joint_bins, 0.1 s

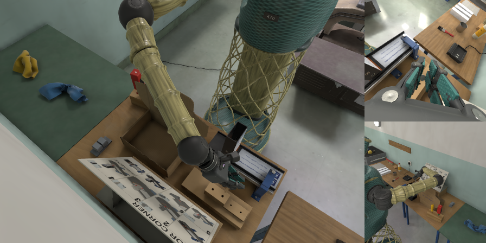R joints 88 20 75 78 -49 -51 -70, 802 155 226, -19 63 -75, 95 32 4, 13. Torso joints 825. Base. Camera 1102 125 988, -46 -27 -84, -51 86 0

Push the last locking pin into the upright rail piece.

137 124 119 141 112 134 138 1 128 128 128 128
